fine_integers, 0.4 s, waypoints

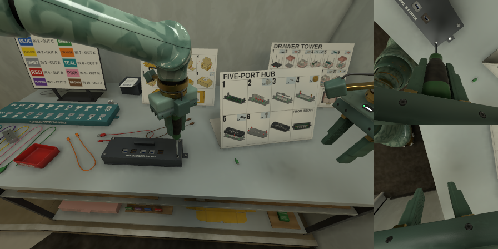R 377 -314 230, 0 -1 -100, 100 -1 0, 39. L 463 49 191, 0 1 -100, 62 -79 0, 29. Base. Camera 170 4 476, 74 4 -68, 5 -100 0
37662,-31385,23026,22278,22106,-65,3947,46263,4935,19089,-29645,-10226,-45,2873,0,0,0

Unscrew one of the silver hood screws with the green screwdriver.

37706,-31400,22956,22284,22112,-78,3947,46268,4872,19000,-23361,-20936,-108,1896,-13,3,0
